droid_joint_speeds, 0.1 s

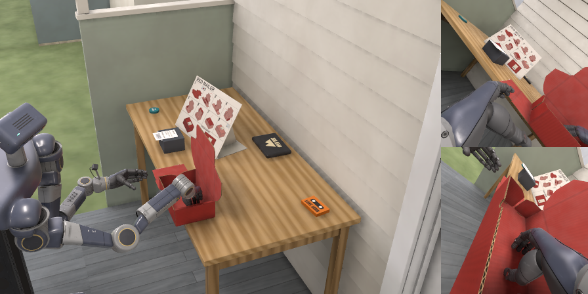R joints -8 73 -48 39 68 -66 -53, 636 109 799, 21 0 -98, 14 99 3, 45, tips 15 17 125, 21 77 125, 4 77 125, -12 77 122, -28 79 109. L joints 87 -28 -27 119 72 -55 2, 425 325 815, 88 -47 -8, -47 -88 -3, 96, tips 15 12 123, 21 -105 124, 4 -107 125, -12 -107 122, -28 -104 102. Torso joints 411. Base. Camera 459 -1484 2085, 16 84 -52, 98 -18 0

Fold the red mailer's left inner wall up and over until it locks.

[0.00, -0.01, 0.00, 0.00, 0.00, 0.01, 0.00, 0.55, 0.000, 0.000, 0.000, 0.000, 0.000, 0.000, 0.000, 0.000, 0.000, 0.000, 0.000, 0.000, 0.000, 0.000, 0.000, 0.13, -0.28, -0.08, -0.78, 0.87, 0.24, -1.08, 0.00, 0.000, 0.000, 0.000, 0.000, 0.000, 0.000, 0.000, 0.000, 0.000, 0.000, 0.000, 0.000, 0.000, 0.000, 0.000, 0.004, 0.000, 0.000, 0.00]
